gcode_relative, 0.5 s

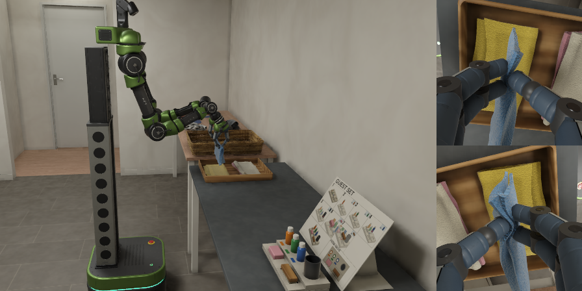R 576 -98 1014, 0 0 -100, -99 11 0, 0, tips 0 -8 146, 12 10 147, -12 9 147. L 577 100 1014, 1 0 -100, 100 7 1, 0, tips 0 8 146, 12 -9 147, -12 -9 147. Base. Camera 180 -2207 1632, 17 95 -28, 99 -17 3

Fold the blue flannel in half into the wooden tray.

T1 G91 G1 X1.7 Y-2.6 Z-1.2 A0.1 B0.1 C0.0 S0.0
T2 G91 G1 X1.7 Y-2.7 Z-0.7 A0.1 B0.1 C0.0 S0.0
M100 (base) -3.7 3.4 0.1
